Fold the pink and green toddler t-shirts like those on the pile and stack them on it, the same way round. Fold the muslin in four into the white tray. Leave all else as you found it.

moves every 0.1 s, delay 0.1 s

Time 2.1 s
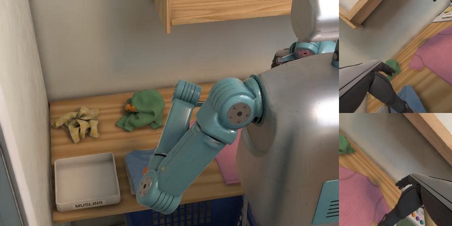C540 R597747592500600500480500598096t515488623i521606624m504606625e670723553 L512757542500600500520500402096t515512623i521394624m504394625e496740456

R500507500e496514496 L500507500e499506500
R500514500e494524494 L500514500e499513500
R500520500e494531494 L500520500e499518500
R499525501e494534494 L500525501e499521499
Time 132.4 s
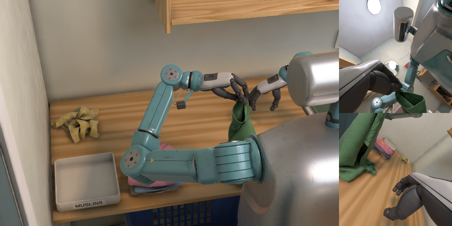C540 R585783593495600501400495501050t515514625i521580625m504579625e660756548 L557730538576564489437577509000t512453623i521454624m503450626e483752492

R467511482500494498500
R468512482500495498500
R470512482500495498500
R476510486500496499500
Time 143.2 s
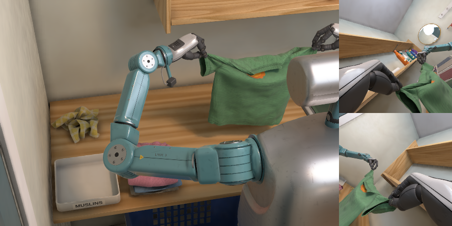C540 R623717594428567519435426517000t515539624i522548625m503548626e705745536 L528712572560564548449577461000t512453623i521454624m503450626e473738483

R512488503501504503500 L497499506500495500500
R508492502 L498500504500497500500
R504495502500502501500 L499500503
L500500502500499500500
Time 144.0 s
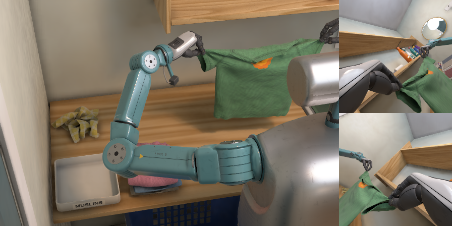C540 R627712596427564524439423520000t515540624i522548625m503548626e707743534 L527712575557564552452577457000t512453623i521454624m503450626e472737483

hold
hold
hold
hold
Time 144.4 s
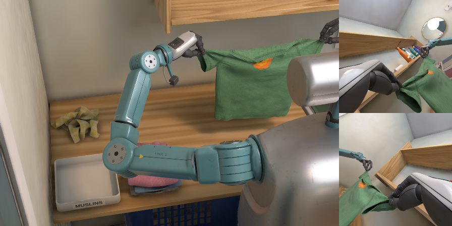C540 R627712596427564524439423520000t515540624i522548625m503548626e707743534 L527712575557564552452577457000t512453623i521454624m503450626e472737483

hold
hold
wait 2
R500501503 L499501504
R499502508500501501500 L499503508500499500500
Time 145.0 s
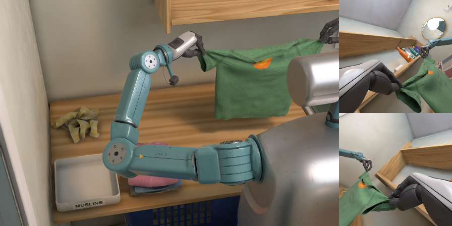C540 R627712596427564524439423520000t515540624i522548625m503548626e707743534 L527712575557564552452577457000t512453623i521454624m503450626e472737483

R497505515500502501500e495500505 L497505514500498500500
R496507520501503501500 L496506520500497499500
R496508522501503501500 L496508523501497499500
R495509523501503501500 L495509523501497499500
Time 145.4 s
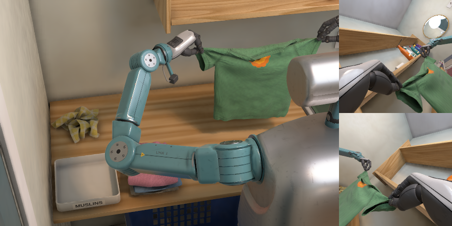C540 R626714602427563526441422521000t514540624i522548625m503548626e705744536 L526713580556564553454577456000t512453623i521454624m503450626e474738487

R495509523500503501500 L495510523501497499500
R495510523500504501500 L495510523501497499500e507503512
R496510523501504501500 L496510523501496499500
R496510522501504501500 L495510522501496499500
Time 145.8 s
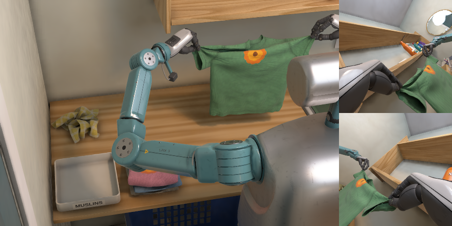C540 R624718612427562529443421523000t514540624i522548625m503548626e699746540 L524718591555562556457578456000t512453623i521454624m503450626e478741493

R496511522501504501500 L495512521501496500500
R495513522500504501500 L496512521501495500500
R495513521500505501500 L496513522501495499500
R496513520501505501500 L496514521501495499500
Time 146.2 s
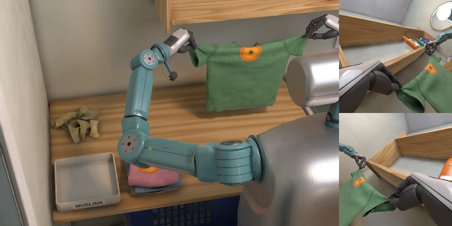C540 R622723621428560534445420526000t514540624i522548625m503548626e693747543 L522722600552561560460579454000t512453623i521454624m503450626e481743498

R496514520501505501500 L496514520501495499500
R496513519501504501500 L496513518501496500500
R497510514500503501500 L497510514501497500500
R498507509500503501500 L498507509
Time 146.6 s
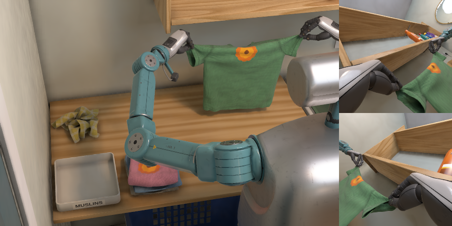C540 R620729630429559539448419528000t514540624i522548625m503548626e688749545 L520728609549559564464580453000t512453623i521454624m502450626e486745502

R500505503 L499506504500498500500
R501507500500501499500 L500507500
R501512497499500498500 L501512496499500501500
R501518494 L501517494498500501500
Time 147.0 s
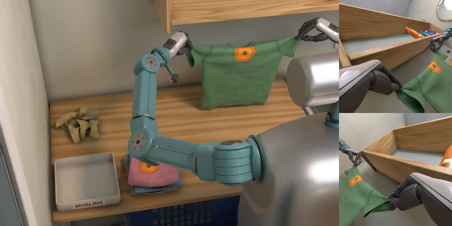C540 R620731632430559541449419530000t514540624i522548625m503548626e686750545 L519731611547559565465581452000t512453623i521454624m502450626e488747503

R501521491499499498500e508507491 L501521491497501502500
R502522488498498496500 L502523488497502502500
R503522484498498496500 L504521484497502503500
R504522479497497496500 L504520480496503503500e489504482
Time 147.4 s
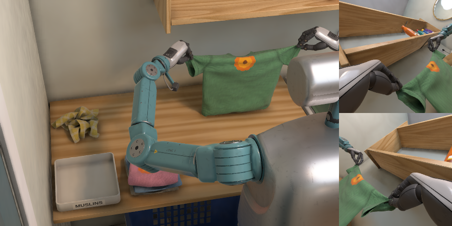C540 R620740629432562539446422531000t515540624i522548625m503548626e689753542 L520740608547563563462578450000t512453623i521454624m502450626e487750499

R505519477497497496500 L505519477496503503500e488503480
R504519476498497496500 L505520476496503503500e490504480
R504519477498497496500 L505519477497504503500e492504481
R505519477498496496500 L504519477496504502500
